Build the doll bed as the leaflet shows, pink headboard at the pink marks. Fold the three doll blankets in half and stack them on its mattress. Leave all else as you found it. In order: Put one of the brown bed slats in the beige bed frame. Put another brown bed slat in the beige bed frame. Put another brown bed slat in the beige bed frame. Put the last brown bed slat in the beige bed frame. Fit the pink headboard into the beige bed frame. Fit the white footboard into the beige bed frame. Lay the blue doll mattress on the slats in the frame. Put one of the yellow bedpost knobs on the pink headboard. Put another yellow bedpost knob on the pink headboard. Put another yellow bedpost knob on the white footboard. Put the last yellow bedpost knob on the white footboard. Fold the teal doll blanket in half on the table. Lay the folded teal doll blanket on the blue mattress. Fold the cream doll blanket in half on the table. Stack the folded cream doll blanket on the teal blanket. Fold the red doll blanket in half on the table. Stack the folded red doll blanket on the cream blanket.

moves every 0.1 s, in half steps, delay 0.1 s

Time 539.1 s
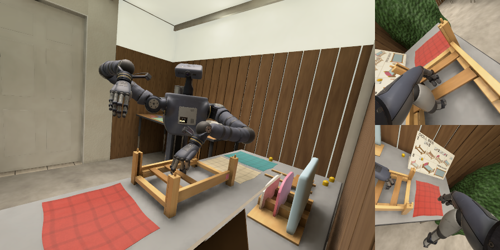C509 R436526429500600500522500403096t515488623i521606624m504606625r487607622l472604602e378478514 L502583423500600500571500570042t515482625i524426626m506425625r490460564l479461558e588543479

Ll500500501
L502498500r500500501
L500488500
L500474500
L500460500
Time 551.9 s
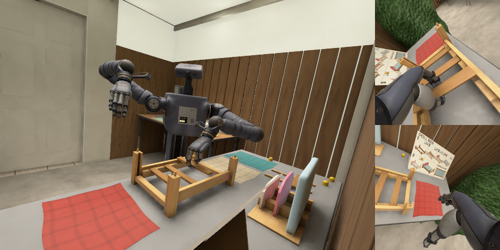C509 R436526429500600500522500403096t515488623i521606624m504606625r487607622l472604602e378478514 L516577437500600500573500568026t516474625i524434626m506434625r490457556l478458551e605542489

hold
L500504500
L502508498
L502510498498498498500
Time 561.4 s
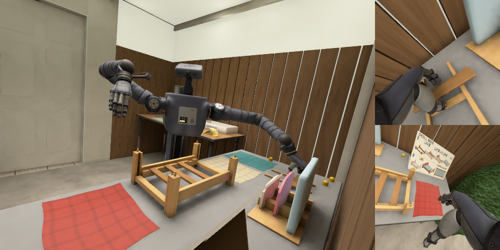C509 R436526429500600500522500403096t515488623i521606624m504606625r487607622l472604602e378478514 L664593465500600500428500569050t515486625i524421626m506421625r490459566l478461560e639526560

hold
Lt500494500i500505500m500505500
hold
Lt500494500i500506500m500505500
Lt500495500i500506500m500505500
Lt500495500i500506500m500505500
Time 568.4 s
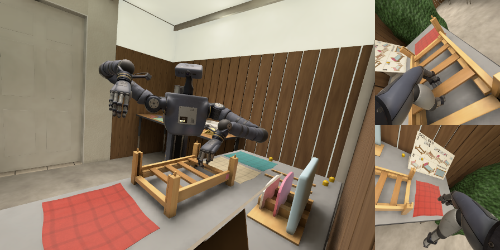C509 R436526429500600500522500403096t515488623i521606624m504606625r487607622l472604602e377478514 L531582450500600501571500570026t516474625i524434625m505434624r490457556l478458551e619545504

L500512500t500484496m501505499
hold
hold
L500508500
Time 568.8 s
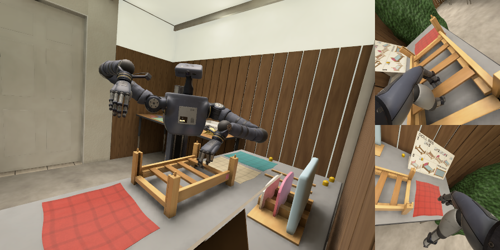C509 R436526429500600500522500403096t515488623i521606624m504606625r487607622l472604602e377478514 L531582450499600500571500570025t515474625i523434625m507434624r490457556l478458551e619545504

L500504502
L500500502500502500500
L500498500500504500500
L498498500500504498500
L498498500498506498500
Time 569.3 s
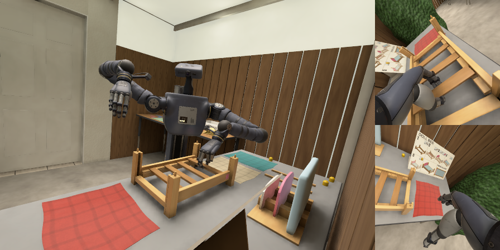C509 R436526429500600500522500403096t515488623i521606624m504606625r487607622l472604602e377478514 L531582451500600500572500569026t515474625i523434625m507434625r490457556l478458551e619545504

L498498500
hold
L498498500500502500500
hold
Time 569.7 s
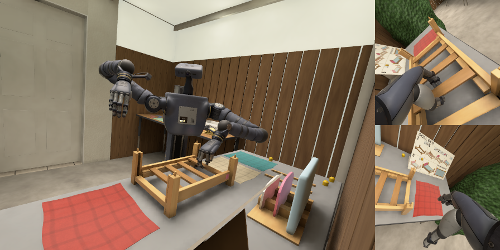C509 R436526429500600500522500403096t515488623i521606624m504606625r487607622l472604602e377478514 L531582451500600499574500567026t515474625i524434625m507434625r490457556l478458551e619545504

L500500500
hold
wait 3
Lt502484496i500507498m499506497
L500500500500498500500
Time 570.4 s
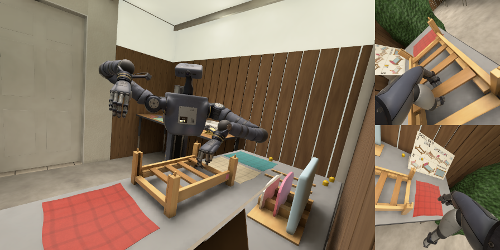C509 R436526429500600500522500403096t515488623i521606624m504606625r487607622l472604602e377478514 L531582451500600499574500567026t514474625i524434625m507434625r490457556l478458551e619545504

hold
L500500500500498500500
hold
L500500502500498500500
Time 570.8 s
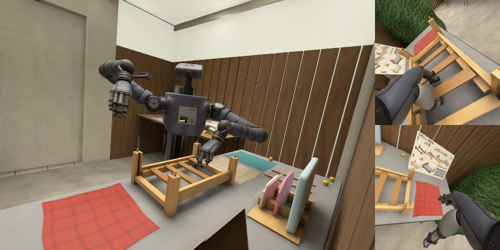C509 R436526429500600500522500403096t515488623i521606624m504606625r487607622l472604602e377478514 L531582451500600500573500568026t514474625i524434625m506434624r490457556l478458551e619545504

hold
L500500500
hold
hold
L500500500
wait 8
Lt503484496
hold
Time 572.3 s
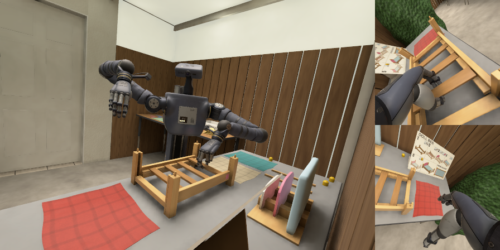C509 R436526429500600500522500403096t515488623i521606624m504606625r487607622l472604602e377478514 L531582451500600500573500568026t515474625i525434625m506434624r490457556l478458551e619545504

hold
hold
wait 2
L500502500500498500500e502494498
L500504500
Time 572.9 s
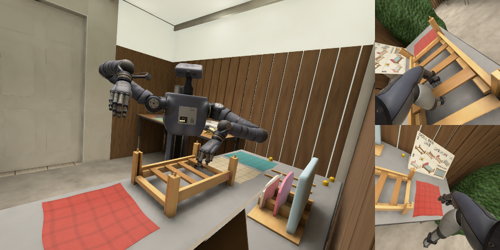C509 R436526429500600500522500403096t515488623i521606624m504606625r487607622l472604602e377478514 L531582451500600500573500568026t515474625i525434625m506434624r490457556l478458551e619545504

L500506500500498500500
L500508500
L500508502
L500506500
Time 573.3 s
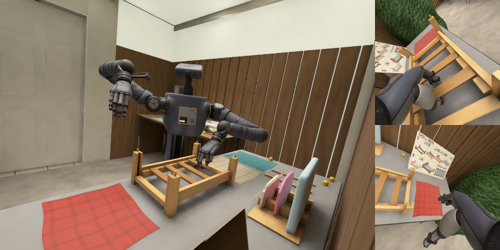C509 R436526429500600500522500403096t515488623i521606624m504606625r487607622l472604602e378478514 L531583451500600500572500569026t515474625i525434625m506434624r490457556l478458551e619545504

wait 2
Lt501488497i499506499m500504499
Lt500496500i500502500m500501500
Lt500501500i500499500m500499500
Lt500502500i500498500m500498500
Lt500503500i500497500m500497500
Lt500504500i500496500m500496500
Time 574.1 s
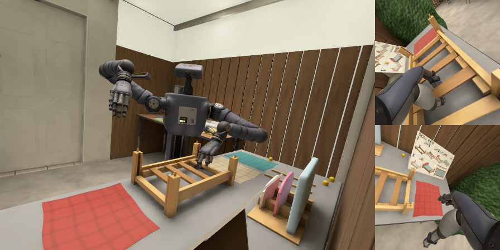C509 R436526429500600500522500403096t515488623i521606624m504606625r487607622l472604602e378478514 L531584451500600500572500569030t515476625i525432625m506432625r490457556l478458551e619545504

Lt500507499i500493500m500494500r500502504l501502504
Lt500505499i499494500m500495500r500501504l500501503
Lr500502507l501502506
Lm500498500l500501503
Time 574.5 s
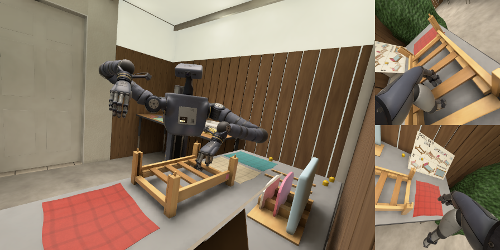C509 R436526429500600500522500403096t515488623i521606624m504606625r487607622l472604602e378478514 L531584451500600500572500569043t515483624i524425625m506426625r490459559l478459554e619545504

Lr500500504l500500503
Lr500500502l500500502
Lr500500502
Lt500499501r500500502
Ll501500501
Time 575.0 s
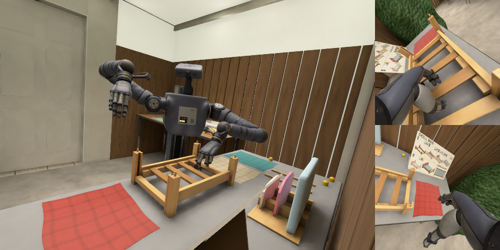C509 R436526429500600500522500403096t515488623i521606624m504606625r487607622l472604602e378478514 L531584451500600499572500569044t515483624i524424625m506424625r490460565l478461558e619545504

L500498500t500499500r500500501
L500488500
L500474502
L500460502
L500454500
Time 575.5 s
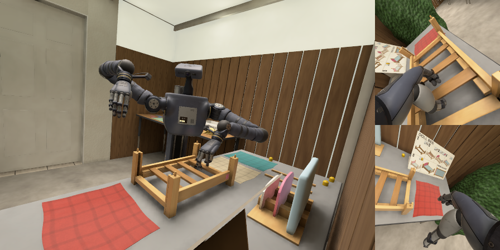C509 R436526429500600500522500403096t515488623i521606624m504606625r487607622l472604602e378478514 L531580451500600499572500569043t515482624i524424625m506424625r490460566l479460559e620543503

L500468498
L500490500
hold
hold
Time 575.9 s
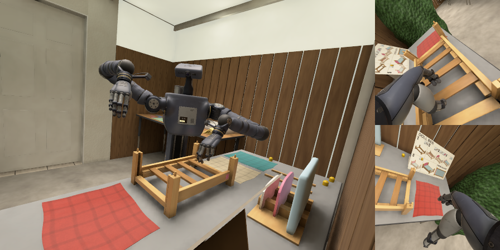C509 R436526429500600500522500403096t515488623i521606624m504606625r487607622l472604602e378478514 L531575451500600499572500569043t515482624i524424625m506424625r490460566l479460559e619541502

L500464500t500492500i500505500m500508500
L500428500t500490500m500510500
L502410498500498498500t500496500i500505500m500504500
L507410495500494498500t500497500i500505500m500504500
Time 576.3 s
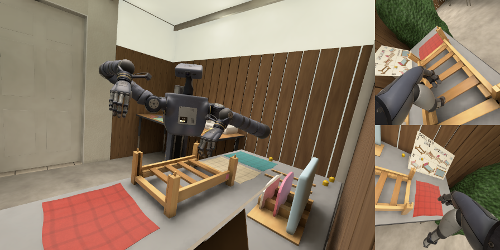C509 R436526429500600500522500403096t515488623i521606624m504606625r487607622l472604602e378478514 L531562451501600499572500570029t515474624i524429625m506432625r490460566l479460559e619535500

L524416485500486500500t500501500i500501500m500500501
L540430477500476502500t500495499i500502499m500503499r500500499
L549452472500470502500t500498500i500503500m500501500r500501500e511466511
L553474470502466500500t500497500i500503500m500502500r500500499e516476514
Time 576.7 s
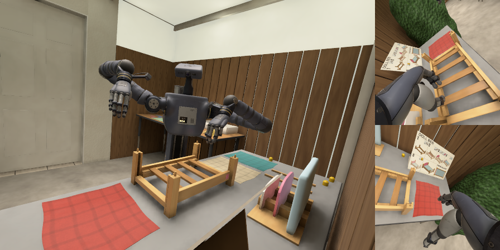C509 R436526429500600500522500403096t515488623i521606624m504606625r487607622l472604602e377478514 L539547446500600499560500580024t515472624i524433625m506434625r490460566l479460559e621527500

L555488468500466500500t500493498i499504499m500504499r500500498l500500498e514488517
L555496468500466500500t500499500i500501500m500501500r500499500l500501500e512496515
L555496468500466498500t500502501m500499501r500500501e509492511
L555500470500466498500i501499501e507494509
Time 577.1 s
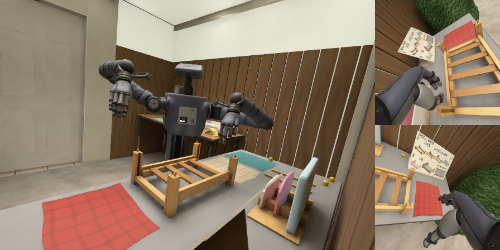C509 R436526429500600500522500403096t515488623i521606624m504606625r487607622l472604602e378479514 L551545439500600500537500593020t515470624i524435625m506436625r490460565l479461559e623525503

L553496470500466500500i500499500l500500501e507494509
L555498470500466500500t500501500m500499500e505494507
L555496470500466500500
L553498470498466500500
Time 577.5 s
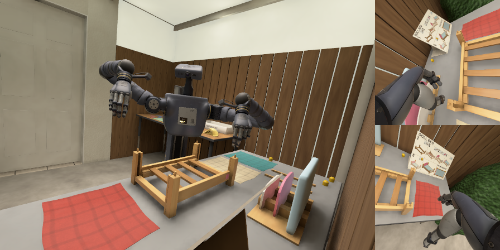C509 R436526429500600500522500403096t515488623i521606624m504606625r487607622l472604602e378479514 L563544433500600500512500599023t515472625i524434625m506434626r490460566l478461560e625523505

L553498468498466498500
L555496468500466498500
L555496468500466500500
L553498470500466500500
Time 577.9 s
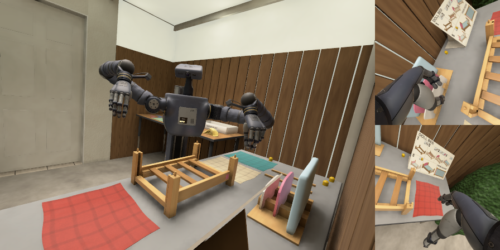C509 R436526429500600500522500403096t515488623i521606624m504606625r487607622l472604602e378479514 L575544425500600500486500599024t515472624i524434625m506434626r490460566l478461560e625523505

L553498470500466500500
L553498468500466500500
L555498468500466500500
L555496470500466498500
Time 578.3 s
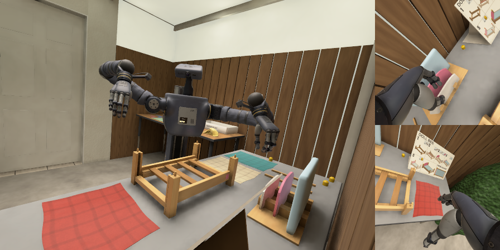C509 R436526429500600500522500403096t515488623i521606624m504606625r487607622l472604602e378479514 L587543419499600501461499592024t515472624i524434625m506434626r490460566l478461560e623522503

L553496470500466498500
L553498470500466500500e488488485
L555506468498466500500e488492485
L554512466498468498500e484496482
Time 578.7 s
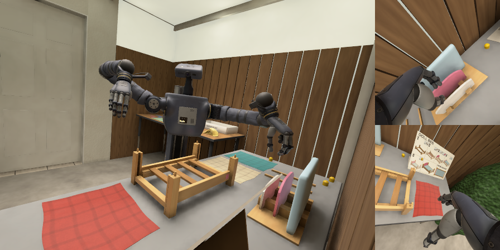C509 R436526429500600500522500403096t515488623i521606624m504606625r487607622l472604602e378478514 L599543412499600500438499579024t515472624i524434625m506434626r490460566l478461560e620520499

L549530470500474498500e486506485
L539542473500482500500
L526548481500490500500
L515544488
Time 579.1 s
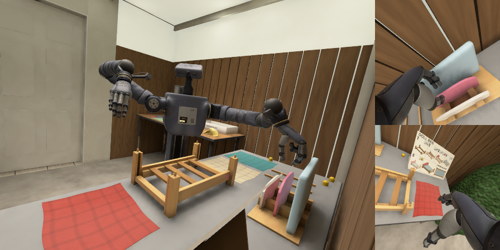C509 R436526429500600500522500403096t515488623i521606624m504606625r487607622l472604602e377478514 L607551406499600501427499569024t515472624i524434625m506434626r490460566l478461560e618522497

L507534493
L504522498
L502510498
hold
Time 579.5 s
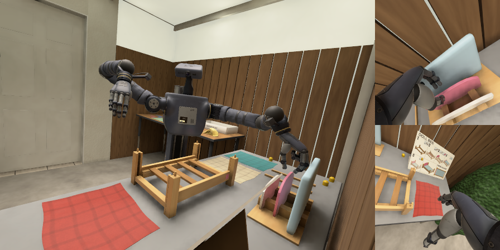C509 R436526429500600500522500403096t515488623i521606624m504606625r487607622l472604602e377478514 L608557405500600500427499569024t515472624i524434625m506434626r490460566l478461560e618525497

hold
hold
L500504502
L500512500
L500518500
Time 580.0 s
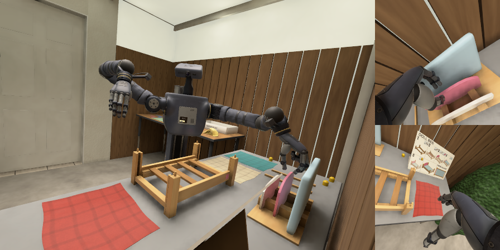C509 R436526429500600500522500403096t515488623i521606624m504606625r487607622l472604602e377478514 L608558405500600500427500569024t515472624i524434625m506434626r490460566l478461560e618525497

L500524500
L500530500
L500534500500502500500
L500530502
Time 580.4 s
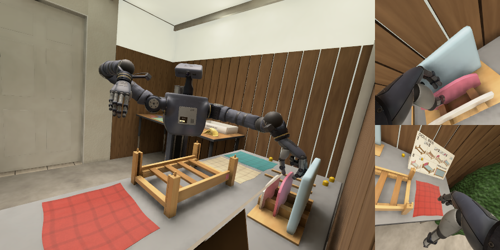C509 R436526429500600500522500403096t515488623i521606624m504606625r487607622l472604602e377478514 L608564405500600500428500569024t515472624i524434625m506434626r490460566l478461560e618528497

L500524502
L500516500
L500508500
L500504500
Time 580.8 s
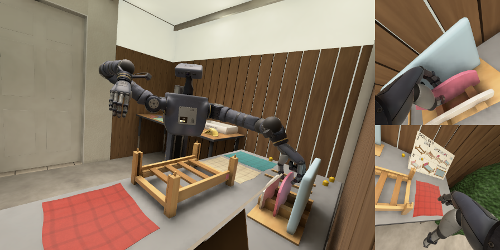C509 R436526429500600500522500403096t515488623i521606624m504606625r487607622l472604602e377478514 L608568405500600500428500569024t515472624i524434625m506434626r490460566l478461560e619530498

hold
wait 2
Lt500494500i500504500m500506500
hold
Li500504500m500506500
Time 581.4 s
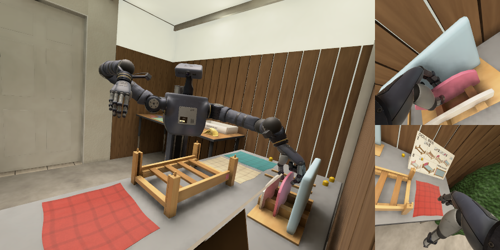C509 R436526429500600500522500403096t515488623i521606624m504606625r487607622l472604602e377478514 L608568405500600500428500569019t515470625i524436625m506437626r490460566l478461560e619530498

Lt500495500i500504500m500506500
Lt500496500i500504500m500506500
Lt500495500i500504500m500506499
Lt500500499i500505500m500501499
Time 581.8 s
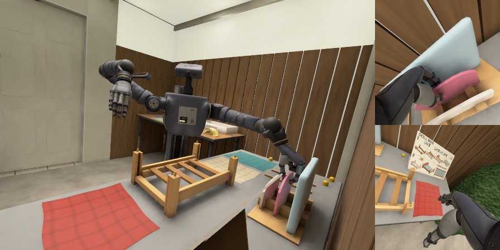C509 R436526429500600500522500403096t515488623i521606624m504606625r487607622l472604602e377478514 L608568405500600500428500569008t515465625i524441625m506444626r490460566l478461560e619530498

Lt500500499i500505500
Li500505500
Lt501492498i499503499m500504499
Lt503475491i498509496m499511495r500500498l501499498
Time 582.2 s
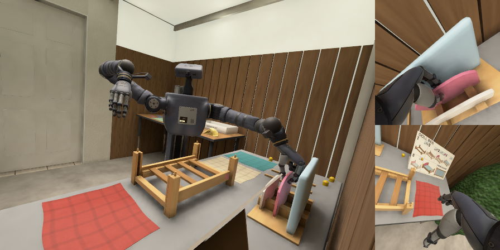C509 R436526429500600500522500403096t515488623i521606624m504606625r487607622l472604602e377478514 L608568405500600500428500569007t515466624i524445626m506444625r490460566l478461560e619530498

Lt505462481i496516492m498517491r500500497
Lt505460477i496519490m498519488l501500497
Li496521490m497520488r500500497l501500497
Lt505461478r500500497
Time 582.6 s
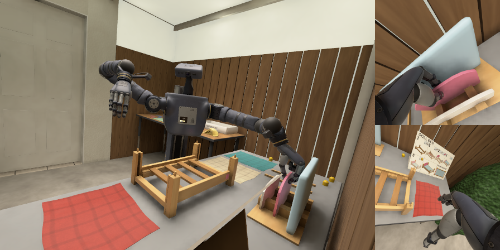C509 R436526429500600500522500403096t515488623i521606624m504606625r487607622l472604602e377478514 L608568405500600500428500569002t515462624i522445625m508445625r490460563l479461557e619530498

Li498521490r500500497l500500498
Lr500500497l500500498
L500494500
L500484500r500499497l500499498
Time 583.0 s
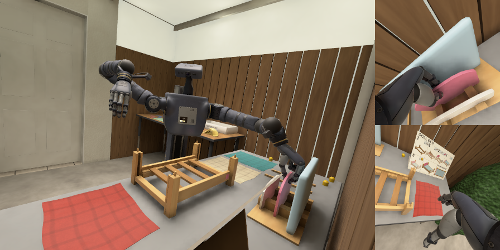C509 R436526429500600500522500403096t515488623i521606624m504606625r487607622l472604602e377478514 L608568405500600500428500569002t515462624i522445625m507445625r490460560l479461554e619530498

L500470500e502480500
L500458500
L500446502m498521488r500499499l500499499
L498436500
